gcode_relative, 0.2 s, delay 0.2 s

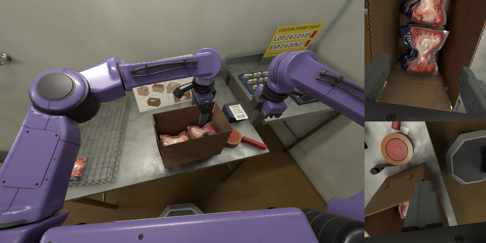R 403 -290 327, 0 0 -100, -100 0 0, 0. L 478 -97 304, 1 1 -100, 99 16 1, 94. Base. Head -4 54. Camera 123 -7 733, 59 -4 -81, -7 -100 0

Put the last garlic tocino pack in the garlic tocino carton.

T2 G91 G1 X-5.9 Y56.0 Z-5.6 A0.6 B-0.1 C-2.1 S94.0
